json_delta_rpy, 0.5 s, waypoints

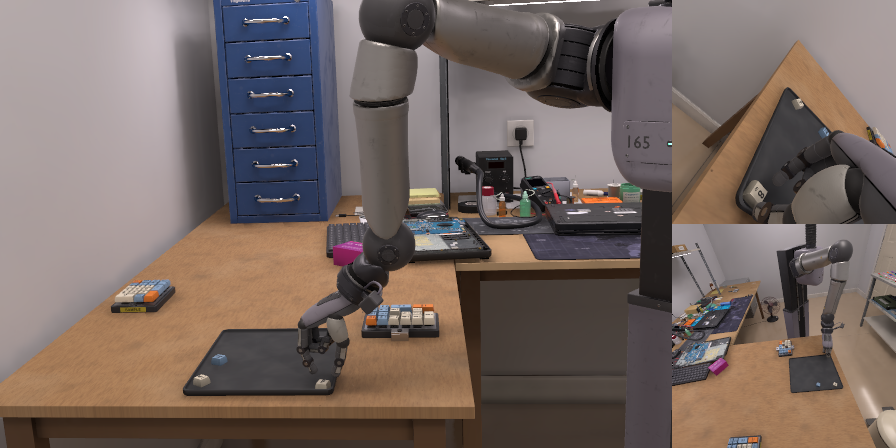R 379 -342 36, -1 0 -100, 50 -87 0, 11, tips 13 23 105, 13 55 105, 5 37 62, -8 34 55. Base. Camera 1040 461 464, -64 -74 -21, -75 66 -5

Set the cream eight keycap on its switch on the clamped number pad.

{"arm": {"position": {"x": 3.1, "y": 0.8, "z": -2.6}, "rotation": {"roll": 0.0, "pitch": 0.0, "yaw": -0.3}, "grip": 0.14, "thumb": {"thumb_x": -0.1, "thumb_y": -0.6, "thumb_z": 0.0}, "index": {"index_x": -0.2, "index_y": 0.4, "index_z": 0.0}, "middle": {"middle_x": -0.1, "middle_y": -0.1, "middle_z": 0.0}, "ring": {"ring_x": 0.0, "ring_y": 0.1, "ring_z": -0.7}}}
